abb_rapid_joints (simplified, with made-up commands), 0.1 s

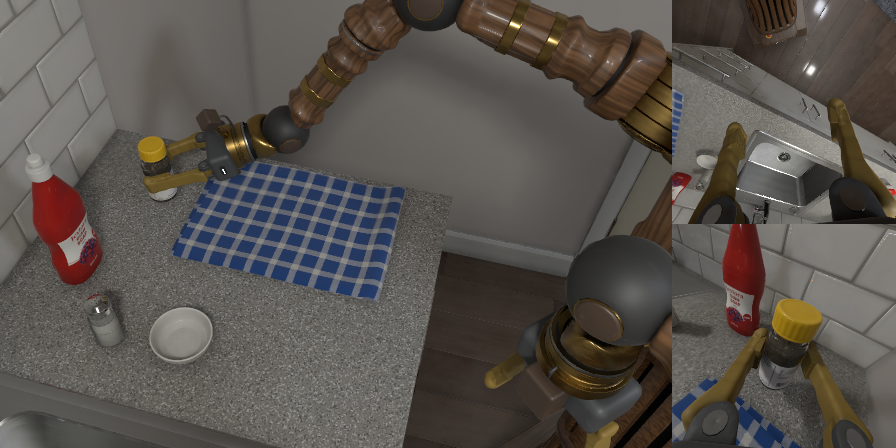R joints 121 47 -11 78 143 -43 9, 594 -643 95, 92 -30 -24, -31 -95 0, 38. L joints 119 10 81 88 -62 -88 75, 430 -16 235, 0 0 -100, 0 100 0, 100. Torso joints 437. Camera 723 97 789, -34 -56 -76, -86 50 2
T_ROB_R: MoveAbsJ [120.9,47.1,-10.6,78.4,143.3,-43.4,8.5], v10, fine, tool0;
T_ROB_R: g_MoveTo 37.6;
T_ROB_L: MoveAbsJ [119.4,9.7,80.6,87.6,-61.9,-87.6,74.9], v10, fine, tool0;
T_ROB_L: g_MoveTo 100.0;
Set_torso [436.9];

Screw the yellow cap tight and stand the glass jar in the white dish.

T_ROB_R: MoveAbsJ [121.9,46.8,-11.0,80.5,143.9,-44.4,7.5], v100, fine, tool0;
T_ROB_R: g_MoveTo 28.2;
T_ROB_L: MoveAbsJ [113.0,9.9,88.5,87.2,-68.4,-93.6,79.3], v400, fine, tool0;
T_ROB_L: g_MoveTo 60.0;
